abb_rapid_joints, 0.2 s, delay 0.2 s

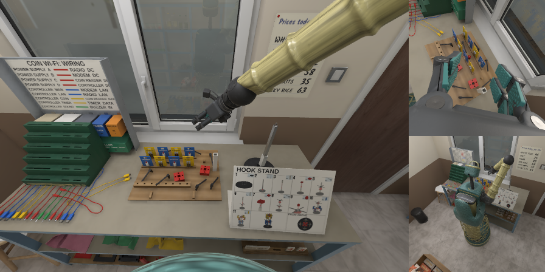R joints 157 16 26 125 11 -4 -47, 669 12 422, 43 51 -74, 76 -66 -1, 68. Torso joints 658. Base. Camera 136 0 772, 78 1 -63, 1 -100 0
MoveAbsJ [156.8,15.7,26.1,124.9,10.7,-4.2,-47.3], vmax, fine, tool0;
g_MoveTo 67.9;
Set_torso [657.5];
Set_base [0.0,0.0,0.0];

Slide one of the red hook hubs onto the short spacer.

MoveAbsJ [148.5,3.0,31.8,128.2,21.1,19.0,-38.9], vmax, fine, tool0;
